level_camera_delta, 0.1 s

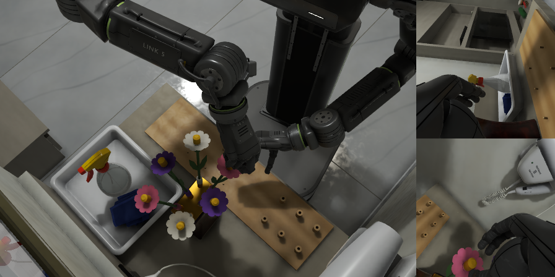R 1 790 291, -27 96 -5, 60 13 -79, 28, tips 13 19 105, 20 59 105, 5 60 105, -8 34 55, -18 33 50. L 39 1031 364, -53 67 -52, 84 35 -41, 81, tips 13 11 103, 17 -89 104, 3 -90 106, -11 -90 102, -24 -88 86. Base. Camera 1912, -6 92 38, 100 6 0

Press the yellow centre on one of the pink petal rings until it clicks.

R500500500500500500499t500501500i500500500m500500500r500500500l501500500 L472505493477506493500t500501500i500500500m500500500l500500500 B500500500
